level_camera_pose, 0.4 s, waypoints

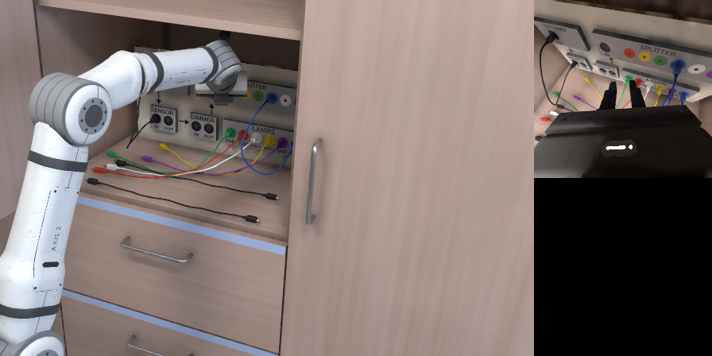R -81 459 1391, -1 59 81, 100 -2 3, 23. Base. Camera 655, 2 43 90, 100 -5 0
R480615598499559581600498503023 B500500500

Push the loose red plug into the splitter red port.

R453629594464562569588497548023
